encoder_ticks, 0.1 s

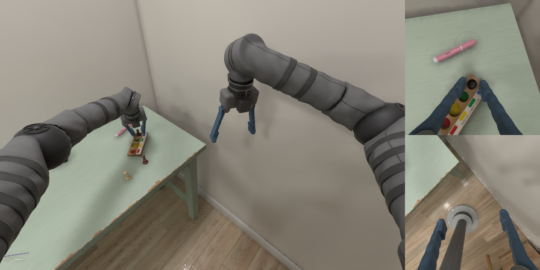R joints 82 34 -70 99 137 -136 103, 532 -153 230, 0 0 -100, 19 -98 0, 124. L joints 81 15 -101 37 -122 70 -149, 795 245 41, 35 14 -93, 36 -93 0, 31. Camera 103 -8 632, 73 -7 -68, -10 -100 0
2986,2436,1256,3170,3607,501,3219,124,2969,2214,903,2466,661,2850,348,31

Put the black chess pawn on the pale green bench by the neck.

2986,2437,1256,3170,3607,501,3219,124,2968,2214,903,2465,661,2849,347,0
